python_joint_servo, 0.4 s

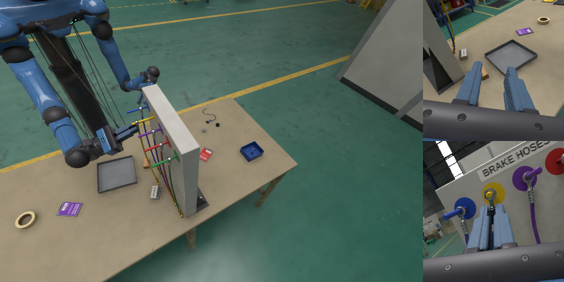R joints 12 62 44 105 -70 118, 816 -160 491, 43 84 32, 89 -35 -28, 9. L joints 13 4 128 68 -92 115, 492 99 270, 43 -85 -30, -89 -34 -32, 34. Torso joints 626. Base. Camera 1290 -397 1022, -32 54 -78, 80 60 8
right.servo_j([0.202, 1.076, 0.766, 1.833, -1.230, 2.053])
right.gripper.move(0.009)
left.servo_j([0.229, 0.075, 2.236, 1.184, -1.604, 2.003])
left.gripper.move(0.034)
torso.move(0.626)
base.move(0.000, 0.000, 0.000)

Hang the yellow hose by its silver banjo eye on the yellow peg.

right.servo_j([0.150, 1.115, 0.686, 1.840, -1.190, 1.996])
right.gripper.move(0.000)
left.servo_j([0.228, 0.075, 2.238, 1.183, -1.604, 2.004])
